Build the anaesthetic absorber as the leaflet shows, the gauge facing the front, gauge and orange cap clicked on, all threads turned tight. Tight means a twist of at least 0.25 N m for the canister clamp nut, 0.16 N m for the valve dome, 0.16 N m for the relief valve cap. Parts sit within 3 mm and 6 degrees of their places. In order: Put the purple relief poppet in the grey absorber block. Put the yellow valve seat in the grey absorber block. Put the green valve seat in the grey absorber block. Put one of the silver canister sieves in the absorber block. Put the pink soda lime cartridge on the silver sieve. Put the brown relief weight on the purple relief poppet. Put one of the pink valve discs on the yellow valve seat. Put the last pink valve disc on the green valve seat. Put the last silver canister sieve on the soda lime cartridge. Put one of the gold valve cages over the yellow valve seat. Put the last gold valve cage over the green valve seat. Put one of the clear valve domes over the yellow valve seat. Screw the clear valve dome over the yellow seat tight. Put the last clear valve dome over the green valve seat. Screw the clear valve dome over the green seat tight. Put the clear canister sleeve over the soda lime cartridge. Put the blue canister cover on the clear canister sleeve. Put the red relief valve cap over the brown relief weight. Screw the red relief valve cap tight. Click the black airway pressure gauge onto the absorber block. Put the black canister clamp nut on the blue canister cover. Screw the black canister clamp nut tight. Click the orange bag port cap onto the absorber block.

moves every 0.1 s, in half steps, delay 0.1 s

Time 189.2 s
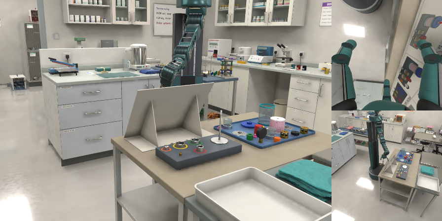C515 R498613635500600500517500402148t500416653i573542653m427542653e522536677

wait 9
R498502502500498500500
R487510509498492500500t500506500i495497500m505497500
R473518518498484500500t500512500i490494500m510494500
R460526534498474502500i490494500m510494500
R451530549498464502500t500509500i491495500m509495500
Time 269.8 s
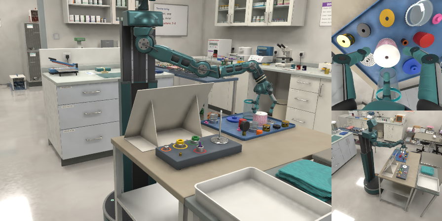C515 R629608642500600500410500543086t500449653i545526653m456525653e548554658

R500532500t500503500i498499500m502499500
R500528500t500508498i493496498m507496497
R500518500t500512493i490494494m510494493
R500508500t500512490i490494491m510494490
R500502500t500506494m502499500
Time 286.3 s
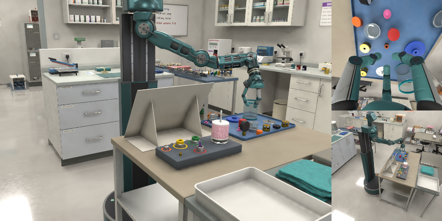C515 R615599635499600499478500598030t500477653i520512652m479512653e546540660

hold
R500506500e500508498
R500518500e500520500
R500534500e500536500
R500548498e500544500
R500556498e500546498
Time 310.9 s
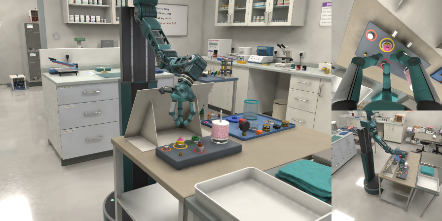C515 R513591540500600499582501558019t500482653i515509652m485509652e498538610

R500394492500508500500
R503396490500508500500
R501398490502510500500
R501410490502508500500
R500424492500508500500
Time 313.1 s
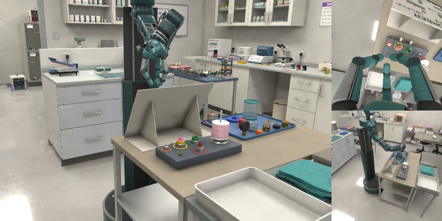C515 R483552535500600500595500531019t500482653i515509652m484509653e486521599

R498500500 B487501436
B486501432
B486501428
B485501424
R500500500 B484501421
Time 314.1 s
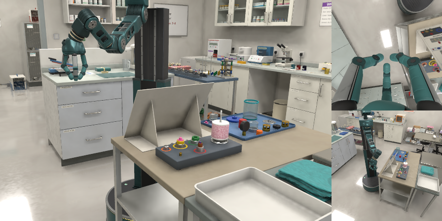C515 R401552561500600500598500479019t500482653i515509652m484509653e435521616

B483502414
B483502416
B483502416
B484502419
B485502421
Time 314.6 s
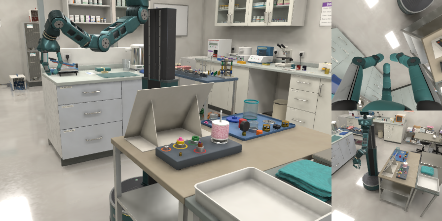C515 R363552596500600500586500449019t500482653i515509652m484509653e412521637

B485502424
B485502427
B486501432
B487501436
R502500498 B488501440
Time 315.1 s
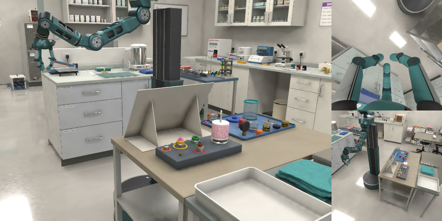C515 R338552639500600500567500425019t500482653i515509652m484509653e399521661

B489501444
R500500498 B491501450
B492501456
R500500498 B493501462
B494501469
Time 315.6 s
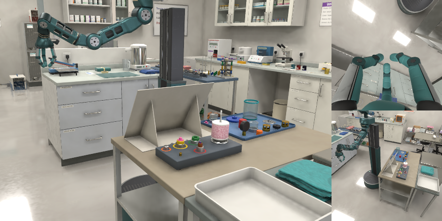C515 R330552669500600500551500414019t500482653i515509652m484509653e394521680

B495501475
R500500498 B497501481
B498501488
R498500496
B499501503
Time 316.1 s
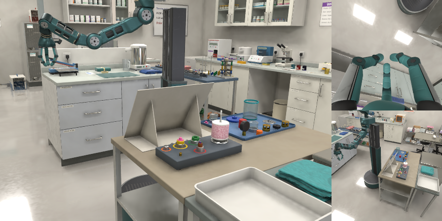C515 R329552680500600500545500411019t500482653i515509652m484509653e393521688

R500500498 B500501511
B499501520
B498501528
R502500498 B497501537
B497501545
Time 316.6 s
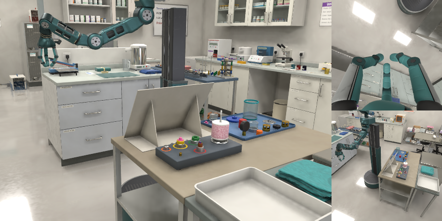C515 R332552670500600500550500414019t500482653i515509652m484509653e395520684

B497501552
R500500498 B496501558
R500500498 B496501563
B495501569
R502498498 B495501574
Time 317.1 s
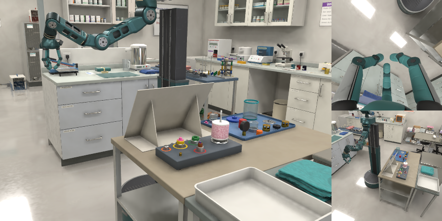C515 R348552641500600500567500426019t500482653i515509652m484509653e406520668

B494501579
B494501583
B494501585
B494501587
B494501588
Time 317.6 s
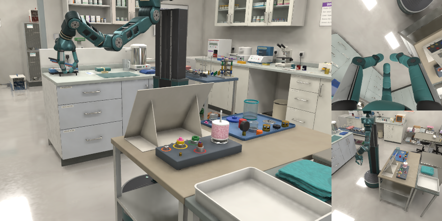C515 R380552607500600500585500448019t500482653i515509652m484509653e427520650

B493501588
B493501587
B494501586
B494501584
B494501579
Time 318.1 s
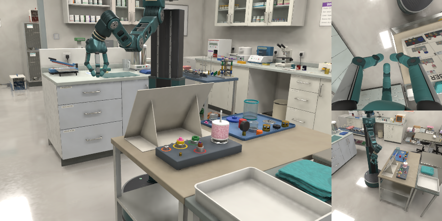C515 R424552583500600500597500477019t500482653i515509652m484509653e455520638

B494501575
B495501570
B495501564
B495501558
R498500502 B496501551
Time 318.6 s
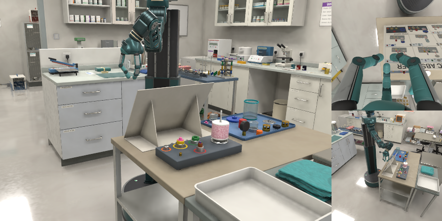C515 R463552573500600500600500502019t500482653i515509652m484509653e481520634

B496501544
B497501535
R496500500 B497501527
B498502518
R496500500 B498502508
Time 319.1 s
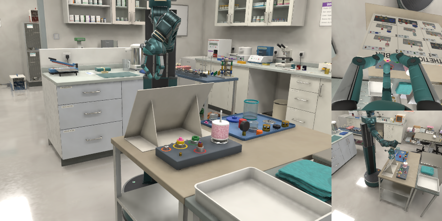C515 R485552573500600500599500516019t500482653i515509652m484509653e496520636

B500502505
B502502510
B505502521
R504502498 B507502533
B510502544
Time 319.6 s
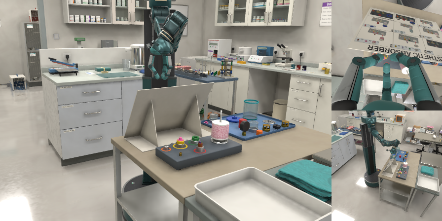C515 R494552571500600499598500522019t500482653i515509652m484509653e501520635

B513502553
R504500498 B515502560
B516502565
B517503569
B518503572
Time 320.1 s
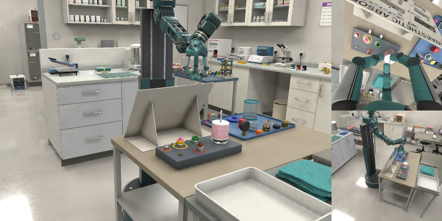C515 R534552569500600500590500544019t500482653i515509652m484509653e523520633

R502500502 B517503571
B516503567
B515503565
B514503559
B512502551
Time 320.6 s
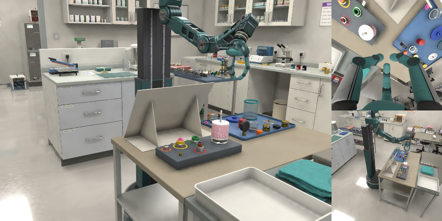C515 R578552578500600500574500567019t500482653i515509652m484509653e550520636

B510502542
B507502532
R496498500 B505502522
B502502510
R494498498
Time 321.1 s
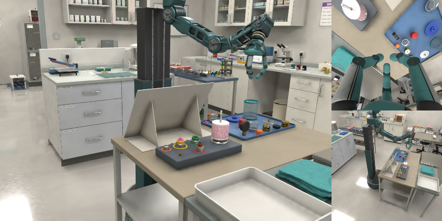C515 R596552585500600500566500575019t500482653i515509652m484509653e564520641

hold
hold
hold
hold
hold
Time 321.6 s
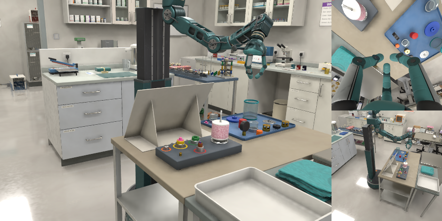C515 R596552585500600500566500576019t500482653i515509652m484509653e564520641

hold
hold
hold
R491508512500494500500 B500500500
R482520527500488500500
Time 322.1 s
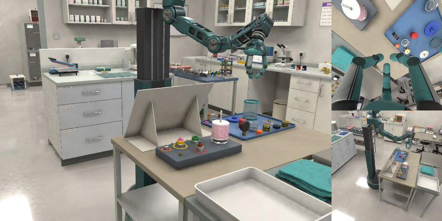C515 R596552585500600500565500576019t500482653i515509652m484509653e564520641

R471532544500480500500
R463540556500474500500
R454548567500470500500
R448552575500468500500
R443552581500468502500
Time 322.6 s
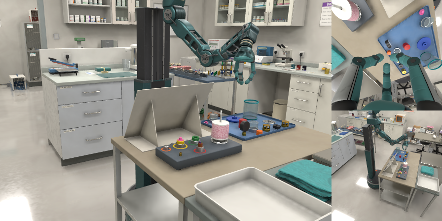C515 R587562599501600499547500588019t500482653i515509652m484509653e556539651

R443552581502470502500
R443552579502476500500
R443552579500482500500
R443552579
R443552579502500500500
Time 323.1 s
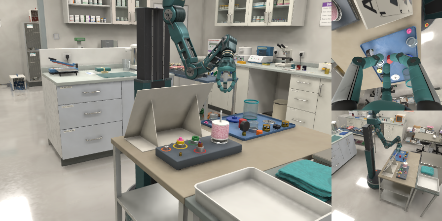C515 R573575619500600499527501596019t500482653i515509652m484509653e539559669

R446554575502514500500
R450560571502526500500
R458570560502536502500
R465578546500538502500
R474590535500534500500
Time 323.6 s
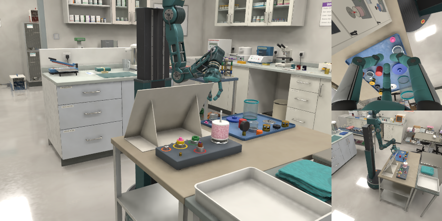C515 R559591638500600500542500591019t500482653i515509652m484509653e520567686

R480596527500528500500
R489590517502520500500
R493578510500512500500
R498560504
R500542500
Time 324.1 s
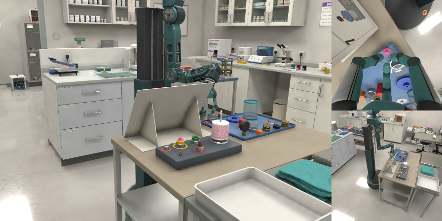C515 R555614644500600500561500579019t500482653i515509652m484509653e511569693

R500522500
hold
R500500500
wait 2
R502508500
R502516500
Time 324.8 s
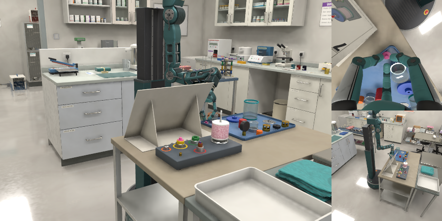C515 R554620645500600499561501579019t500482653i515509652m484509653e510569694

R502518500
R500514500t500503500i498499500m503498500
R500508500t500505500i496498500m505497500
Rt500505500
Rt500505500i496497500m505497499
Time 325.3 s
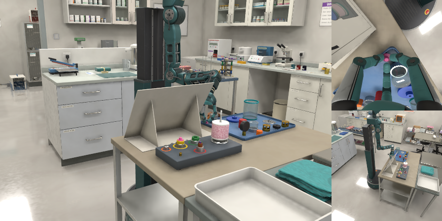C515 R555623644500600499561501579015t500485653i514508652m486508653e510569694

Rt500505500i496497500m505497499
R506502498t500505500i496497500m505497500
R512500499t500501499i498499499m502499499
R514502499t500504497i494497496m506497496
R514502497t500505496i492496495m507496495
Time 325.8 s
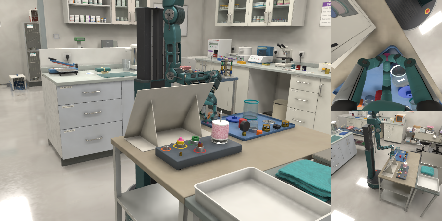C515 R556623644500600499561501579006t500489653i510506653m491505654e511569693

Ri493496496
Rt500503499i496498498m504498498
Rt500499501i501500501m500500501
Rt500498501i503501501m498501501
Rt500497501i503502501m497502501
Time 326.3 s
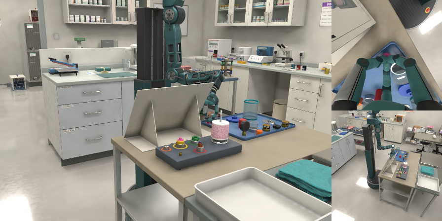C515 R558623644500600499561501579000t500491651i507504651m493504651e512568692

Rt500496501i504502501m496502501
Rt500495501i504502501
Rt500495500i504502500m496502500
Rt500496500
R500500500t500498500
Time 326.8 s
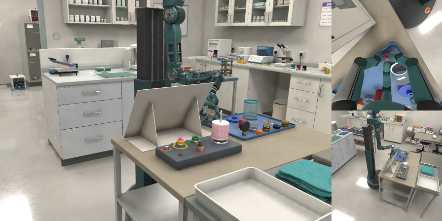C515 R558624644500600499561501579012t500485652i513507652m488507652e512569693

Rm498501500
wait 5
R500502500
R500506500t500503500i499499500m502499500
Rt500505500i497498500m504498500
hold
